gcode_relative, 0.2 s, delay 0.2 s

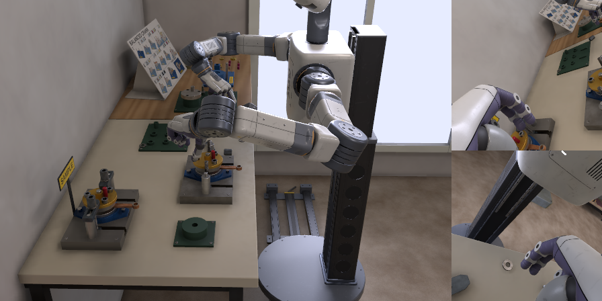R 370 -89 122, 0 2 -100, -92 38 0, 58, tips 15 10 125, 23 83 126, 7 83 125, -10 40 66, -22 39 59. L 415 528 280, 18 -26 -95, -53 79 -31, 38, tips 15 -20 124, 24 -73 125, 6 -73 125, -10 -40 66, -22 -39 59. Camera 279 1551 842, 4 -88 -48, -100 -4 -1

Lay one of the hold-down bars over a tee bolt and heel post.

T1 G91 G1 X-2.4 Y-20.8 Z-16.6 A-0.1 B0.1 C13.6 S58.5
T2 G91 G1 X0.0 Y0.0 Z0.0 A0.0 B0.0 C0.0 S37.9
